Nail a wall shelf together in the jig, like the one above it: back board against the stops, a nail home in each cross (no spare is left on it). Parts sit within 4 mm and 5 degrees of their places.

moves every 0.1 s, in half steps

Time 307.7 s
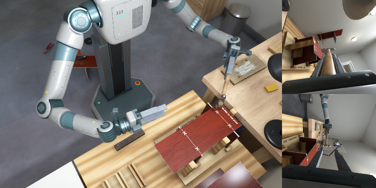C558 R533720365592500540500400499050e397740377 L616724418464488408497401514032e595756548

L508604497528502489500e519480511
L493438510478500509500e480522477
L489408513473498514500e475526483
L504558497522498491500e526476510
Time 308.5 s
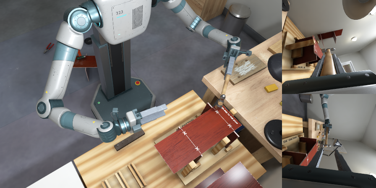C558 R533720365592500540500400499050e397740377 L616724418464488408496401514032e596756549

L508602497527502491500e520480510
L493438510478500509500e481524475
L489408513472498513500e476528482
L504556497522498491500e524476509
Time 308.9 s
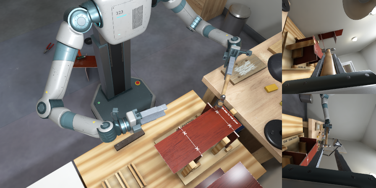C558 R533720365592500540500400499050e397740377 L616724418464489407496401513032e596755549

L505604498527502491500e516482508
L493436510478500509500e479524474
L490406511472500513500e476526480
L506556496522500491500e527476509
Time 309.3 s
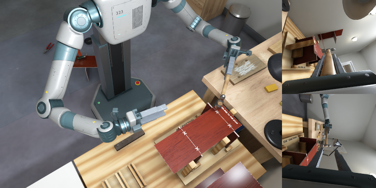C558 R533720365592500540500400499050e397740377 L616724418464489408496401513032e596755549

L506604496527502491500e517482510
L493438510478500509500e480524477
L489406513472498513500e475526483
L505556498522498491500e524476509
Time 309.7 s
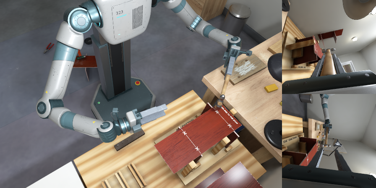C558 R533720365592500540500400499050e397740377 L616724418463489408496401513032e596755549

L506604496527500491500e515482510
L493436510475500510500e479524474
L481308522441500525500e455550454
L480310524449500518500e473534460
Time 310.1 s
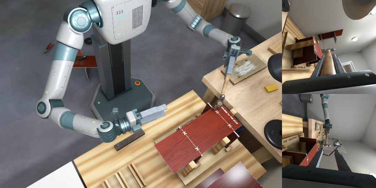C558 R533720365592500540500400499050e397740377 L616722418464486408497401516032e596755549

L485410517e473532465
L494472508488500506500e486516482
Le491510487
Le493510488
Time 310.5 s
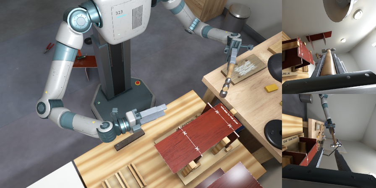C558 R532720365592500540500400499050e397740377 L615711420464475410501404527032e594758546

L499496502e493508488
Le493508488
Le494508486
L502498501496500503500e493510481
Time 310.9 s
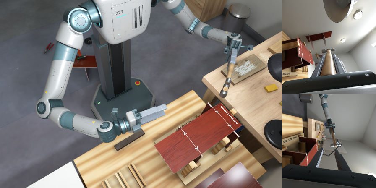C558 R533720365592500540500400500050e397740377 L615711420464474410502404527032e593758546

L507498499498500504500e492512474
L512500497499500506500e492514470
L515536492508500502500e499508479
L521670479547500485500e523478516
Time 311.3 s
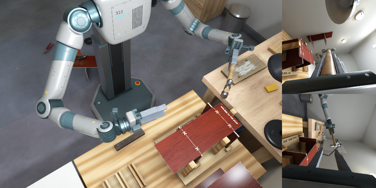C558 R533720365592500540500400500050e397740377 L617713419464476410503403524032e593759544

L524748478568500473500e541458531
L507586495522500491500e511488510
L492396516467500513500e474528470
L494476504499498502500e504500502
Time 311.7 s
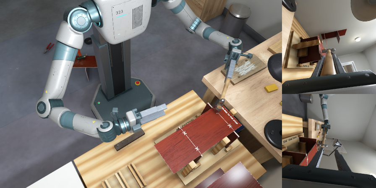C558 R533720365592500540500400500050e397740377 L619731417463494407497400507032e596757546

L504600497529500485500e523476511
L497542501507500499500e499502497
L493384514462500515500e472530466
L496474503499498502500e507494503
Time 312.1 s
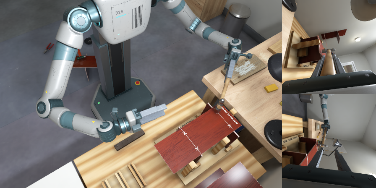C558 R532720365592500540500400500050e397740377 L619735417463496407497400506032e595757546

L506600496530502483500e528474511
L497542501508502497500e501502498
L491384514464500516500e472532466
L496474503501498503500e505496504
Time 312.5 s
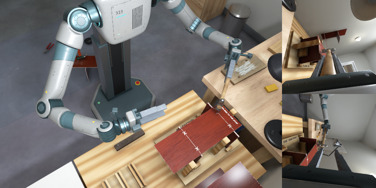C558 R532720365592500540500400500050e397740377 L619735417462496407496400506032e596757546

L505600498529500485500e523476511
L499542502507502499500e498502499
L493384514461500517500e471532468
L496474503499498502500e507494503
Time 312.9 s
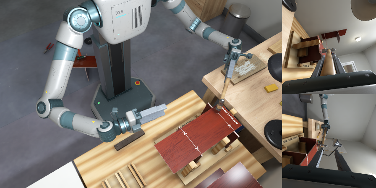C558 R532720366592500540500400500050e397740377 L619735417462496407496400505032e595757546

L506600496532500484500e526474515
L499540502508502497500
L492384516461500517500
L496474503499498502500
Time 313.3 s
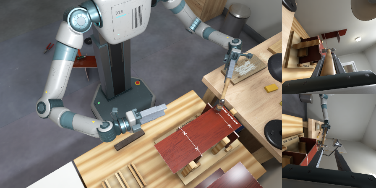C558 R533720365592500540500400499050e397740377 L619731417463495407497400506032e596757546

L505600498529502485500
L499540502507502499500
L492384516461500517500
L496474503499498502500
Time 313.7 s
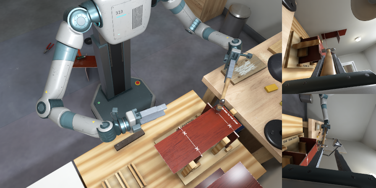C558 R532720365592500540500400500050e397740377 L619735417462496407497400506032e595758546

L506600496532502484500
L499540502508502497500
L490348517452500521500
L482302520448498524500
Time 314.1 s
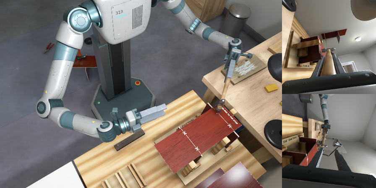C558 R533720365592500540500400500050e397740377 L618730417463494407498400508032e594758545

L486348520
hold
hold
hold
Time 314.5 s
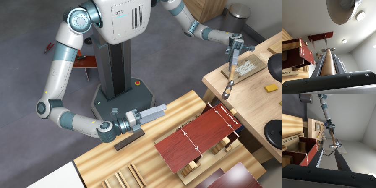C558 R532720365592500540500400500050e397740377 L617712419464477410503403524032e592760542

hold
hold
hold
L500492500
hold
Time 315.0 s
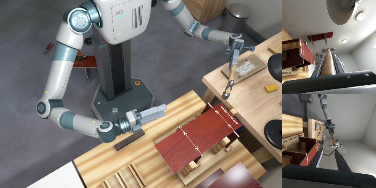C558 R533720365592500540500400500050e397740377 L617712419464476410504403524032e592760541

hold
hold
hold
L494496504
L491496505
